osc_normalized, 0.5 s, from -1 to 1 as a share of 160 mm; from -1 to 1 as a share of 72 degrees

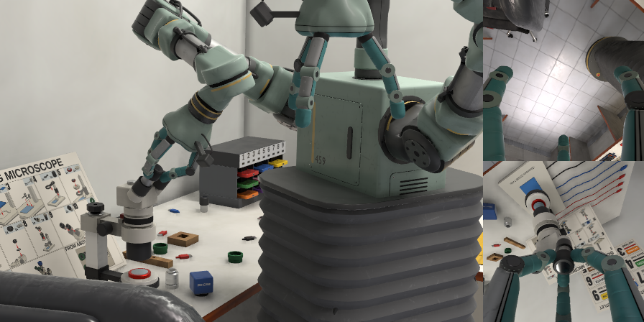R 436 -107 319, 36 -53 -77, 77 -30 56, 24, tips 0 -20 146, 18 9 146, -18 10 146. L 426 422 505, -1 0 -100, 0 -100 0, 142, tips 0 82 147, 71 -41 147, -71 -41 147. Base. Camera 998 1191 638, -49 -85 -21, -87 50 2

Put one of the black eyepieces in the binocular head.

[0.049, -0.053, -0.083, -0.006, 0.005, -0.004, 0.87, 0.000, 0.000, 0.000, 0.000, 0.000, 0.000, 0.000, 0.000, 0.000, 0.000, 0.000, 0.000, 0.000, 0.000, 0.000, -1.00, 0.000, 0.000, 0.000, 0.000, 0.000, 0.000, 0.000, 0.000, 0.000, 0.000, 0.000, 0.000]
